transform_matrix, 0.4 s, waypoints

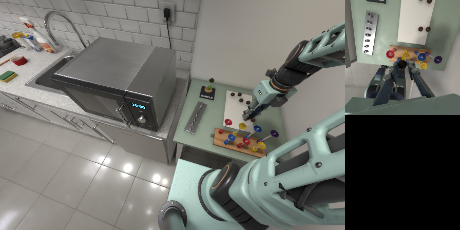R 371 -97 254, 1 -1 -100, 37 -93 1, 27. Camera -14 155 722, 51 15 -85, 29 -96 0
matrix: 0.930 0.369 0.006 0.371 0.369 -0.930 -0.007 -0.097 0.003 0.009 -1.000 0.254; gripper: 0.027

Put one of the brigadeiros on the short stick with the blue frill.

matrix: 0.983 0.186 0.003 0.325 0.186 -0.983 -0.007 -0.080 0.002 0.007 -1.000 0.193; gripper: 0.023
